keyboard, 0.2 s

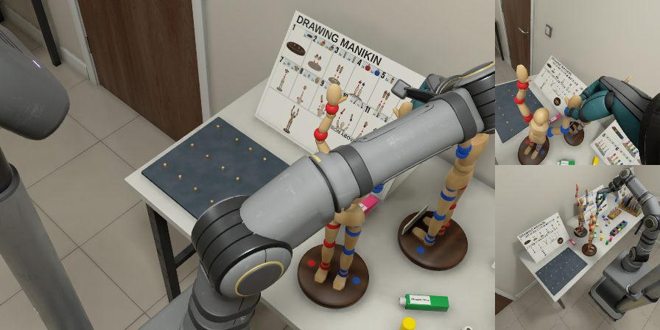R 228 584 594, -34 92 19, 40 -4 91, 0, tips 14 31 105, 13 48 106, 5 37 55. Base. Camera 1885, -1 76 65, 100 1 0

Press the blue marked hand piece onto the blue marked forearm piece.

> f4
